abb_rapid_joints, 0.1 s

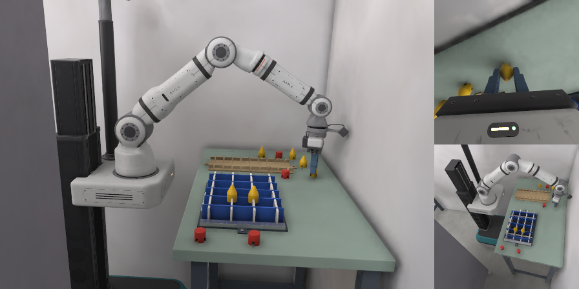R joints 0 43 80 0 57 16, 694 2 35, 1 0 -100, -28 -96 0, 27. Torso joints 437. Camera 423 -1237 458, -6 96 -27, 100 6 2
MoveAbsJ [-0.1,42.7,79.7,0.1,57.2,16.3], vmax, fine, tool0;
g_MoveTo 26.8;
Set_torso [436.8];

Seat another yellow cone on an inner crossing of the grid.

MoveAbsJ [0.8,39.2,81.0,0.1,59.5,17.9], vmax, fine, tool0;
g_MoveTo 0.0;
